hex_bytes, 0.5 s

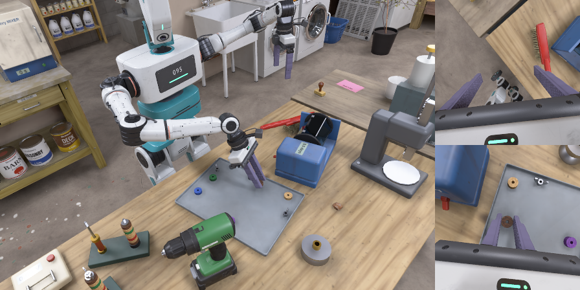R 86 791 731, 38 90 -19, -46 0 -89, 28. L 239 602 1230, 0 100 0, 20 0 -98, 128. Base. Camera 832, -6 64 77, 100 9 0

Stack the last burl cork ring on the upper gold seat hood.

65CB7B4A072C795A06D0F800800800800800800000800800800
